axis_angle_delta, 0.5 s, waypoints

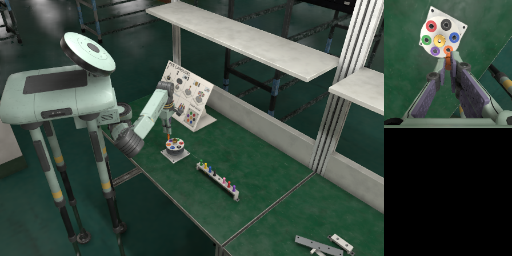R 463 -52 970, 0 -1 -100, -66 -75 0, 8. Base. Camera 199 -1408 2013, 22 77 -60, 96 -28 0

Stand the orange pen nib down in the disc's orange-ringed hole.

position: -0.1 0.1 -1.1; rotation: 0.93 0.37 -0.03 0.4; gripper: 0.5
base: 0.0 0.0 0.0
